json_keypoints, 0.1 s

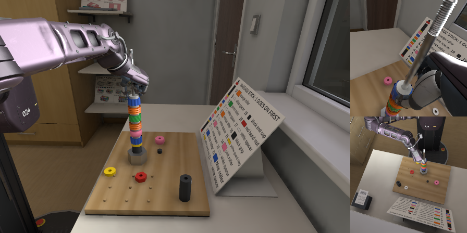R 435 -36 272, -13 36 -92, 94 34 0, 21, tips 12 16 105, 13 62 105, 6 37 57, -8 34 52, -18 33 46. Base. Camera 450 -653 472, 17 90 -41, 98 -17 2
{"arm": {"points": [451.5, -79.6, 382.3, 416.2, -42.9, 271.8, 454.7, -28.9, 271.7], "thumb": [12.2, 16.0, 104.7], "index": [12.6, 62.3, 105.5], "middle": [5.5, 36.8, 57.5], "ring": [-8.0, 34.5, 51.8], "little": [-18.3, 33.5, 46.5]}, "base": [0.0, 0.0, 0.000]}

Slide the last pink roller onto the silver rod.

{"arm": {"points": [452.2, -80.5, 382.6, 415.8, -44.2, 272.0, 456.4, -29.5, 271.9], "thumb": [12.2, 14.9, 104.7], "index": [12.7, 63.0, 105.4], "middle": [5.5, 36.8, 61.2], "ring": [-8.1, 34.5, 54.3], "little": [-18.3, 33.5, 48.2]}}
